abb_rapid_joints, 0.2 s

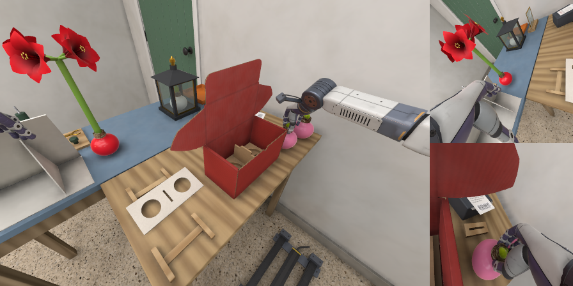R joints 96 51 -97 79 69 -60 45, 695 -349 894, 0 0 -100, 99 -17 0, 30, tips 15 24 124, 21 68 125, 4 69 126, -12 62 122, -27 63 110. L joints 14 86 26 121 88 -94 29, 412 412 1062, 0 0 -100, -100 0 0, 96, tips 15 12 123, 21 -106 124, 4 -106 125, -13 -107 122, -28 -104 102. Torso joints 575. Base. Head -4 40. Camera 135 -5 1296, 76 -5 -64, -6 -100 0
T_ROB_R: MoveAbsJ [96.0,51.1,-97.0,79.3,69.0,-60.2,44.8], vmax, fine, tool0;
T_ROB_R: g_MoveTo 29.8;
T_ROB_R: Set_thumb [15.2,23.6,124.0];
T_ROB_R: Set_index [21.1,67.9,125.2];
T_ROB_R: Set_middle [3.8,68.8,125.6];
T_ROB_R: Set_ring [-12.5,61.6,121.9];
T_ROB_R: Set_little [-27.2,63.2,109.6];
T_ROB_L: MoveAbsJ [13.9,85.9,25.9,120.8,88.2,-94.3,29.0], vmax, fine, tool0;
T_ROB_L: g_MoveTo 96.0;
T_ROB_L: Set_thumb [15.0,12.0,123.1];
T_ROB_L: Set_index [21.1,-105.6,124.2];
T_ROB_L: Set_middle [4.0,-106.2,125.3];
T_ROB_L: Set_ring [-12.6,-106.9,121.5];
T_ROB_L: Set_little [-28.2,-104.4,102.2];
Set_torso [575.1];
Set_base [0.0,0.0,0.0];
Set_head [-3.6,40.0];

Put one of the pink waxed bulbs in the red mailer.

T_ROB_R: MoveAbsJ [97.2,51.2,-96.3,79.4,69.6,-61.8,44.2], vmax, fine, tool0;
T_ROB_R: g_MoveTo 14.9;
T_ROB_R: Set_thumb [17.3,44.6,118.1];
T_ROB_R: Set_index [20.3,55.5,121.5];
T_ROB_R: Set_middle [4.2,60.3,122.8];
T_ROB_R: Set_ring [-12.5,62.4,121.9];
T_ROB_R: Set_little [-27.1,63.0,109.6];
T_ROB_L: MoveAbsJ [14.0,85.4,26.2,120.8,88.0,-94.8,28.9], vmax, fine, tool0;
Set_base [-0.1,0.1,0.0];
Set_head [-3.5,39.8];
